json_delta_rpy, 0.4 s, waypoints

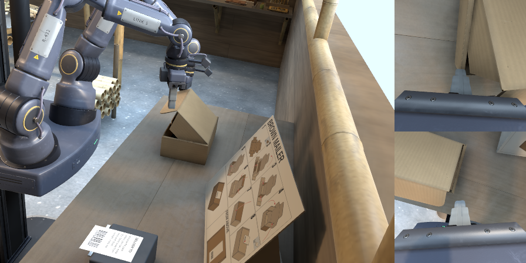R 427 38 204, 0 1 -100, 33 -95 0, 0. L 418 304 87, 1 -23 -97, -2 -97 23, 0. Base. Camera 605 -1067 691, -7 89 -45, 98 15 13

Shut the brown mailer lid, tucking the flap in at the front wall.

{"right": {"position": {"x": 1.1, "y": 55.2, "z": -1.7}, "rotation": {"roll": -0.1, "pitch": 0.1, "yaw": 26.3}, "grip": 0.36}, "left": {"position": {"x": -0.4, "y": -0.4, "z": -7.3}, "rotation": {"roll": 0.3, "pitch": 0.4, "yaw": 0.1}}, "base": {"forward": -0.1, "left": 0.0, "turn_left": 0.0}}
